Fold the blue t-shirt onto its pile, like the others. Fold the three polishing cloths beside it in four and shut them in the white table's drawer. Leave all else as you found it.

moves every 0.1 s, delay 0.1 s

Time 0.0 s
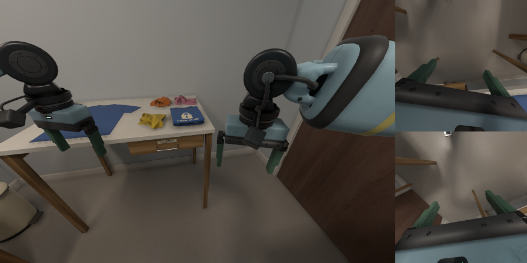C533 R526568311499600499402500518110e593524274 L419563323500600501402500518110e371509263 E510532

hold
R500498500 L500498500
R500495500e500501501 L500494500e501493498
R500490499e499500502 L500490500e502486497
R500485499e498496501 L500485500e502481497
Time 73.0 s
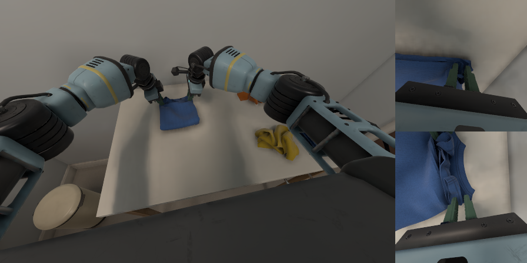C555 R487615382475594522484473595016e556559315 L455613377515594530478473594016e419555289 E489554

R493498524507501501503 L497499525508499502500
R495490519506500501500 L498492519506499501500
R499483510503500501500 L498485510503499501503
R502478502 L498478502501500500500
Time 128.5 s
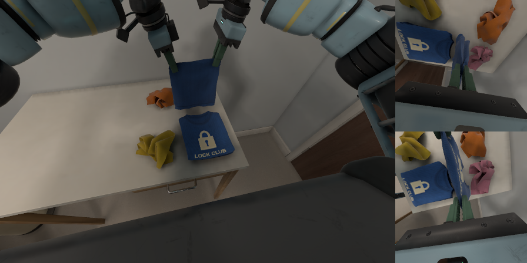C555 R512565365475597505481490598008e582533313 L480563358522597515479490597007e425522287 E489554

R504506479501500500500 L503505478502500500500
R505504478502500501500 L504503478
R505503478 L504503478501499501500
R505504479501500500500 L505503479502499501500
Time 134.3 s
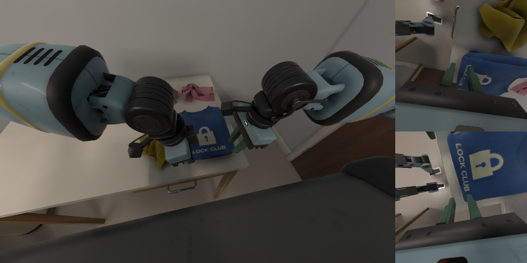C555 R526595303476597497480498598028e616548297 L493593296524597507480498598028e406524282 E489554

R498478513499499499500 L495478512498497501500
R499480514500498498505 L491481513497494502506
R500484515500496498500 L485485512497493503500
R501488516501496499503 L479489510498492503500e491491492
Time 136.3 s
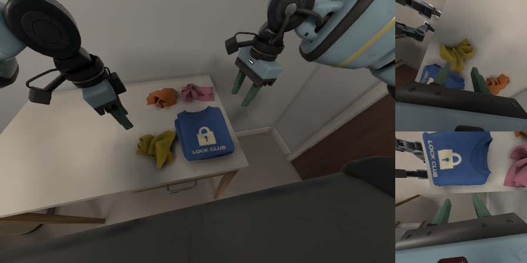C555 R530575333483598496463497593050e608539303 L448575313509600502448503585049e383519264 E489554

R500500500
hold
R500500502
R498501509501497499500
R495503518503493497495
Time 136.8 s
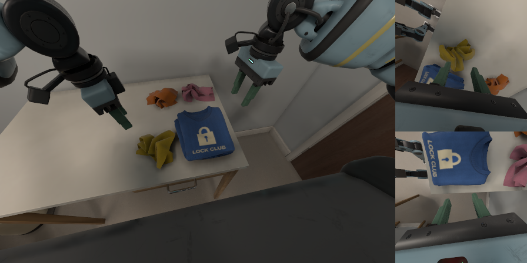C555 R530575334483598496463497593050e608539303 L448575313509600502448503585049e383519264 E489554

R491506529505490496500
R489508537506487495494
R489510538506486494500
R490511537506486494496
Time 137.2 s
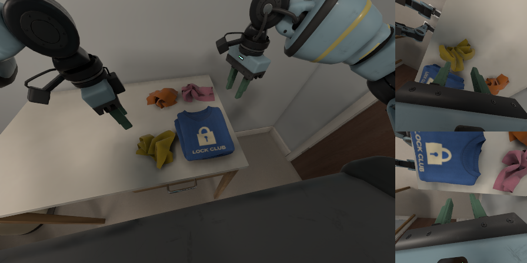C555 R527577345488599500449494586040e599539308 L448575313509600502448503585049e383519264 E489554

R490512535507486495500
R490514533507486495500
R490516533506487494500
R490518534505488494495
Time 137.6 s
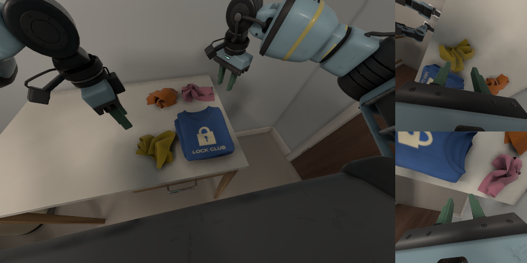C555 R522583361496600507432492572036e587540313 L448575313509600502448503585049e383519264 E489554

R490523533503488494500
R490528532503489494500
R491531529503490494500
R492531526502490495497
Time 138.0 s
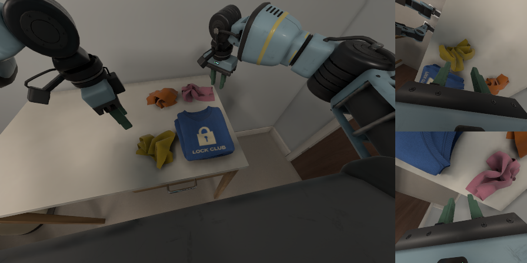C555 R518593375503599512419496559031e573543316 L448575313509600502448503585049e383519264 E489554

R493527520502492496500
R495520513502494497500
R498511506
hold
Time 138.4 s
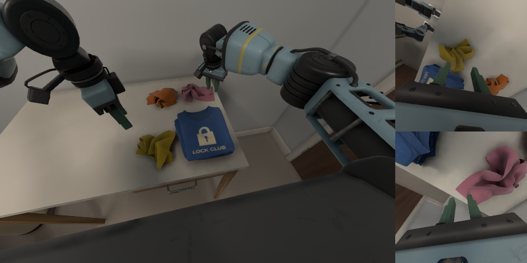C555 R515605384508599515412500548028e561548316 L448575313509600502448503585049e383519264 E489554

R500500501
hold
hold
R499503500500497500500
R499506500500493500500
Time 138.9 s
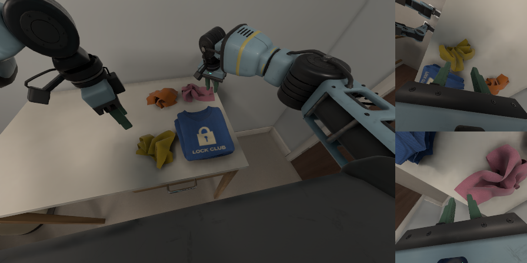C555 R515606384508598515412500547028e560548316 L448575313509600502448503585049e383519264 E489554

R499509500499490500500
R499510501499487500500
R498511501499486500500
R498510500499486500500
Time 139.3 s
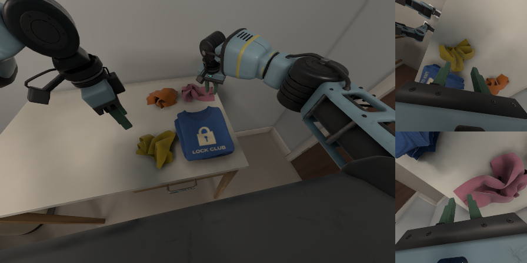C555 R514609384506599516406500534028e560550316 L448575313509600502448503585049e383519264 E489554

R499510500499486500500
R500511500499486500500
R500512500498486500500
R500512500498487500500
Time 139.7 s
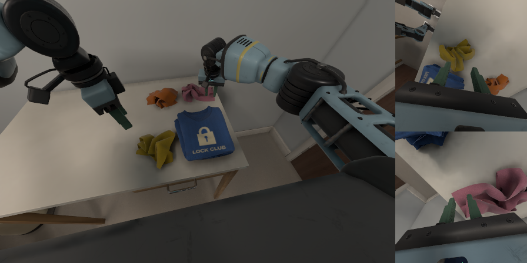C555 R514614384502599515401500513028e561552316 L448575313509600502448503585049e383519264 E489554

R499509500499489500500
R499506500499492500500
R500503500
R500501500500499500500
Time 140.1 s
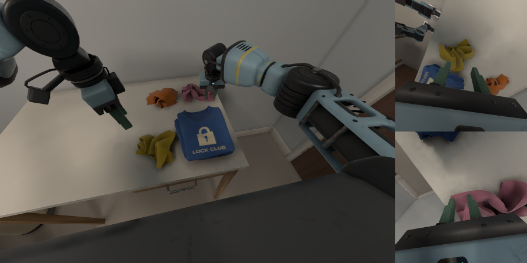C555 R514618384500599513400501496028e560555316 L448575313509600502448503585049e383519264 E489554

hold
hold
R500501500
R500502500
R500503500
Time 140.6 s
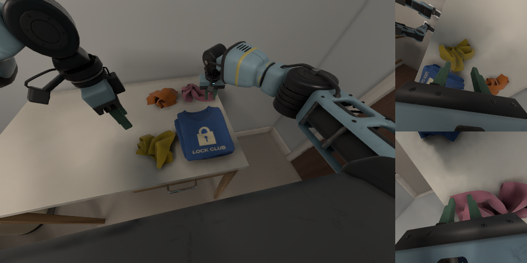C555 R514619384500599513400500495028e560555316 L448575313509600502448503585049e383519264 E489554

R500503501
R500503501
R500503500
R500503500
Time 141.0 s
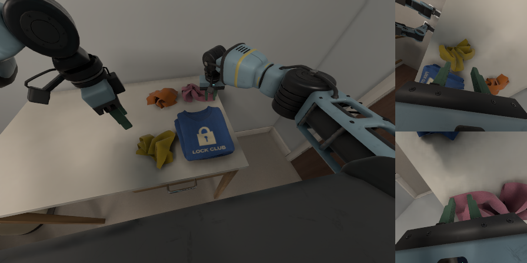C555 R514620385500599513400501495028e559556316 L448575313509600502448503585049e383519264 E489554

R500503501
R500504501
hold
hold
hold
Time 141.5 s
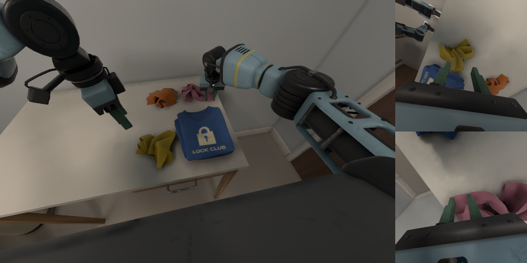C555 R514621385500599513400500495028e559556316 L448575313509600502448503585049e383519264 E489554

hold
R500503500500500500500
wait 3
R500504500
R499504500500500500495
hold
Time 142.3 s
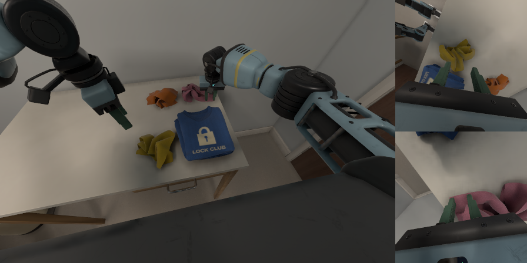C555 R514621385499599513400500495028e559556316 L448575313509600502448503585049e383519264 E489554

R498504500500500500495
R498504500
R498504500500500499496
R497503500
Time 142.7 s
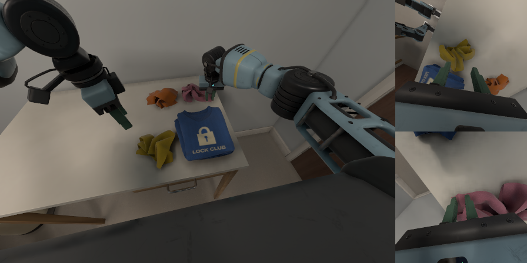C555 R513621385499599513400500495019e559556316 L448575313509600502448503585049e383519264 E489554

R497504500499500500497
R497504500
R498504500500500500497
R497504500
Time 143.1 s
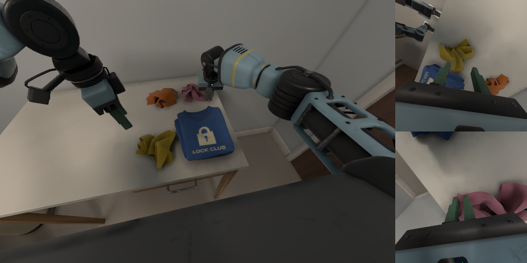C555 R512621385499599512400500495012e557556316 L448575313509600502448503585049e383519264 E489554

R498504500500500500495
R497504499
hold
hold
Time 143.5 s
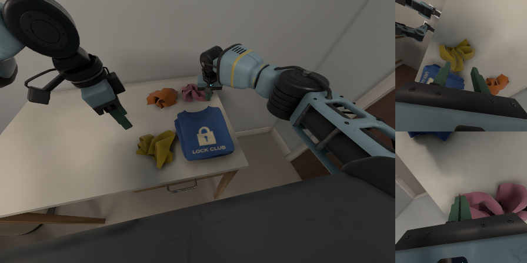C555 R511621385499599513400500495002e556556316 L448575313509600502448503585049e383519264 E489554

hold
hold
R499494500501501501500
R498485500501502502500
R497473500502503502500
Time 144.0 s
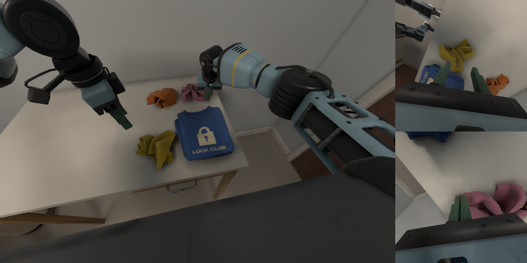C555 R511619385499599514400499496002e557555316 L448575313509600502448503585049e383519264 E489554

R496465498503504502500
R496461499503507503500
R495461500503510504500
R495461501503512504500
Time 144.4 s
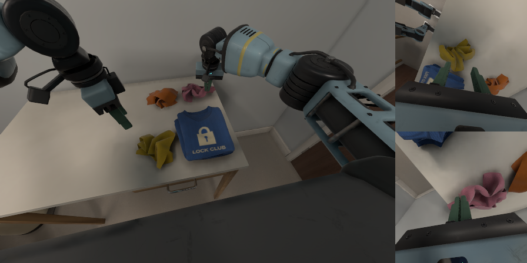C555 R509603385496598518400495504002e562549317 L448575313509600502448503585049e383519264 E489554

R494461502504513504500
R494461502504514504500
R495462501503515504500
R494464500503520507500
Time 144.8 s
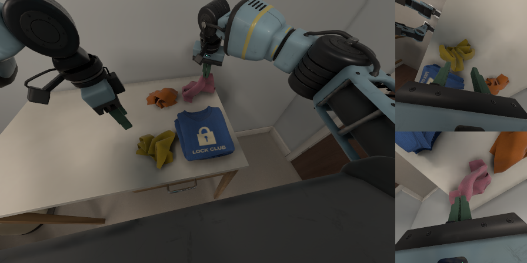C555 R506586385495597525404488524002e563540316 L448575313509600502448503585049e383519264 E489554

R494465500503526511500
R496467499502530513500
R496468499502532514500
R495469499502533514500
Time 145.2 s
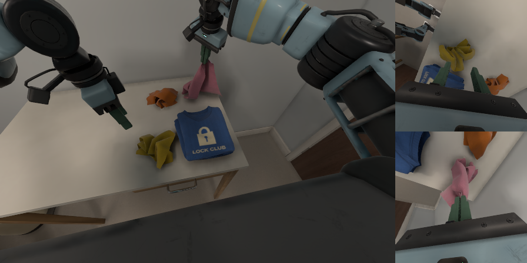C555 R504570385490594531425473560002e564534316 L448575313509600502448503585049e383519264 E489554

R494470499502533515500
R494472498501533515500
R495475498499533516500
R495476498498532517500
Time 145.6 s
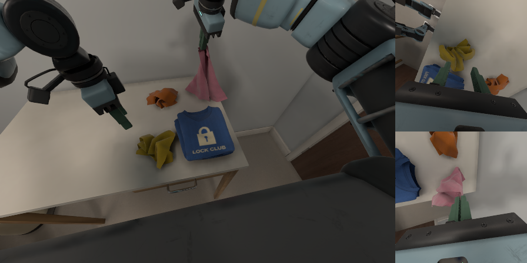C555 R502557385488591539470459587002e565529315 L448575313509600502448503585049e383519264 E489554

R496478497497532517500
R496479495497532517500
R496479495497531518500
R496480495497531518500
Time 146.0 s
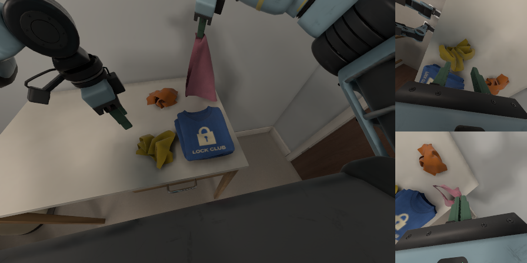C555 R500547383484589542525463589002e565525314 L448575313509600502448503585049e383519264 E489554

R496481494497532517500
R495482493497532517500
R496482493496531518500
R496483493494531518500
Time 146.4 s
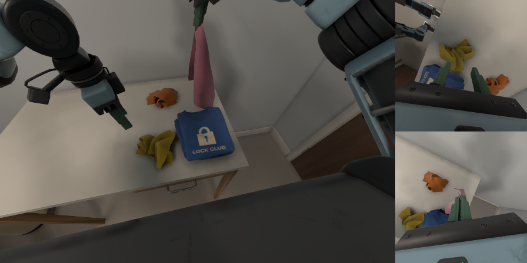C555 R498539380481587546572480567002e565523314 L448575313509600502448503585049e383519264 E489554

R496484493492531518500
R496484492492530519500
R497484491492530519500
R497485490492530519500
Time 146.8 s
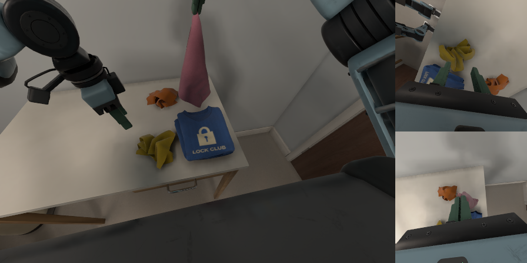C555 R496532377478586545596510527002e564520313 L448575313509600502448503585049e383519264 E489554

R496488490492529519500
R496490490492529519500
R497492491491530519500
R497494490489530518500
